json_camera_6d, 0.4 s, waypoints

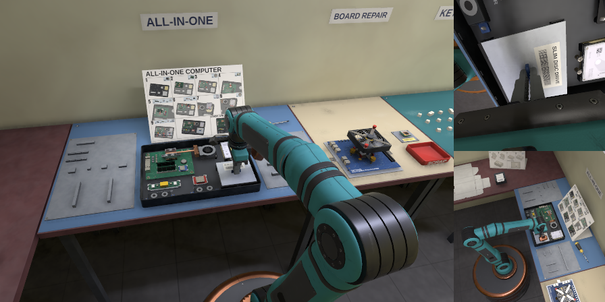R 35 69 1064, -3 76 65, -21 -64 74, 5. Camera 786, 3 -76 -65
{"arm": {"position": [0.035, 0.069, 1.064], "rotation": [-0.978, 0.112, -0.179, -0.208, -0.642, 0.737], "gripper": 0.005}}

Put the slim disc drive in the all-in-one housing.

{"arm": {"position": [0.034, 0.074, 1.068], "rotation": [-0.977, 0.112, -0.179, -0.208, -0.643, 0.737], "gripper": 0.000}}
